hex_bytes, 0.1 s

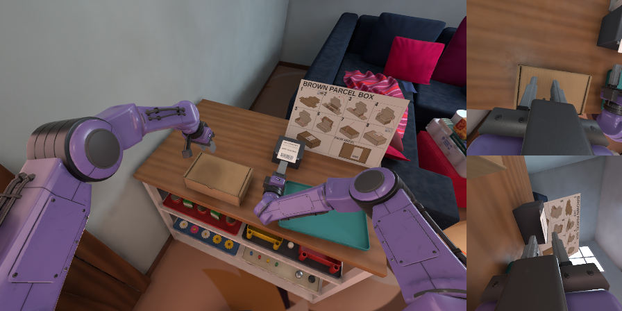R 194 649 517, 39 7 92, 3 -100 6, 31. L -95 576 556, 25 93 28, 90 -13 -41, 30. Base. Head -2 48. Camera 1530, 0 75 67, 100 0 0

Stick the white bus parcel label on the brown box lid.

7E48008A6800800800ABA800800800800800800AE6800800800800800
